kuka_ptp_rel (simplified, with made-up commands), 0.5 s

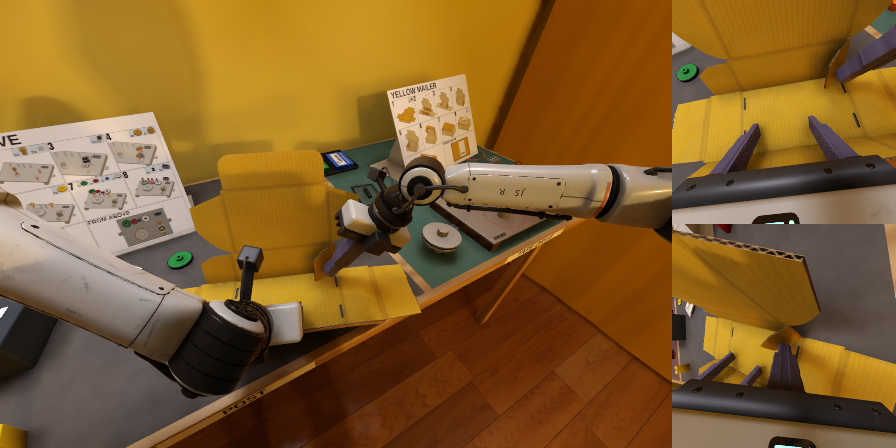R joints 90 44 -98 103 -81 51 -124, 489 -63 42, 14 52 -84, 1 -85 -52, 0. L joints 113 14 -126 131 -128 70 -55, 420 61 19, 58 -3 -81, -5 -100 0, 90. Torso joints 278. Base. Camera 151 -15 456, 75 -13 -65, -17 -99 0

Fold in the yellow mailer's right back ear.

R: PTP_REL {A1 0.23, A2 -4.92, A3 -1.27, A4 -5.40, A5 1.33, A6 -1.13, A7 -1.00}
R: GRIP(0.3)
L: PTP_REL {A1 0.34, A2 0.12, A3 0.21, A4 0.13, A5 0.41, A6 -0.02, A7 -0.22}
SET_torso({t1 -2.3})
